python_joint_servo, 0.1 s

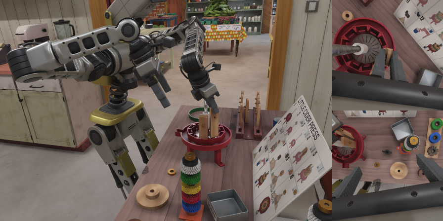R joints 144 72 -122 113 -72 78 10, 426 -296 1126, 37 21 -91, 48 -87 0, 110. L joints 111 -16 -115 63 -78 87 123, 486 -63 995, 27 33 -90, 77 -64 0, 11. Torso joints 409. Base. Camera 802 -896 1394, -49 77 -41, 86 51 -6
right.servo_j([2.516, 1.262, -2.122, 1.979, -1.265, 1.366, 0.176])
right.gripper.move(0.110)
left.servo_j([1.932, -0.278, -2.015, 1.097, -1.367, 1.524, 2.153])
left.gripper.move(0.011)
torso.move(0.409)
base.move(0.000, 0.000, 0.000)

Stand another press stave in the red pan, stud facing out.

left.servo_j([1.920, -0.279, -2.024, 1.105, -1.375, 1.511, 2.165])
left.gripper.move(0.008)
